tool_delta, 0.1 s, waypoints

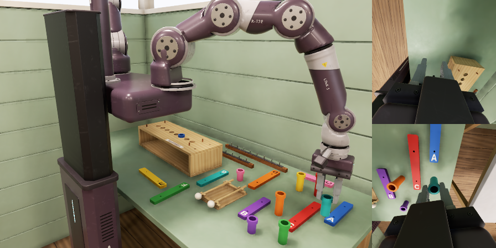R 391 420 683, 2 100 0, 81 -2 -58, 30. L -381 281 1337, 0 100 0, 80 0 59, 37. Base. Camera 1298, 0 30 95, 100 0 0

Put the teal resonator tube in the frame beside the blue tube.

R506481478502500494490 L500500500500500500500 B501501500
